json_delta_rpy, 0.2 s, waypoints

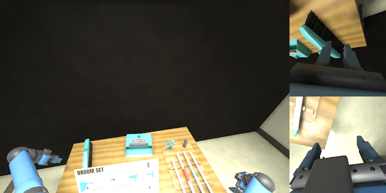R 394 -569 125, 30 -7 -95, 62 -74 25, 94. L 504 594 185, 34 -31 -89, 47 87 -12, 34. Base. Head 0 34. Camera 119 0 966, 82 0 -57, 0 -100 0

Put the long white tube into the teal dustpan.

{"right": {"position": {"x": -0.3, "y": 0.0, "z": 0.2}, "rotation": {"roll": 0.0, "pitch": -0.1, "yaw": 0.0}}, "left": {"position": {"x": -0.2, "y": -0.1, "z": 0.2}}, "base": {"forward": 13.6, "left": -9.9, "turn_left": 4.3}, "head": {"pan": 0.1, "tilt": 0.0}}
